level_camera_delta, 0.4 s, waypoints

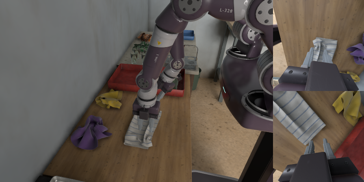R 86 568 807, -41 91 5, -61 -31 73, 33. L 30 540 563, -1 100 1, -96 -1 28, 33. Base. Camera 1419, -1 55 84, 100 2 0

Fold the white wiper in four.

R476512492472578470500 L500501499501500501500 B500500500
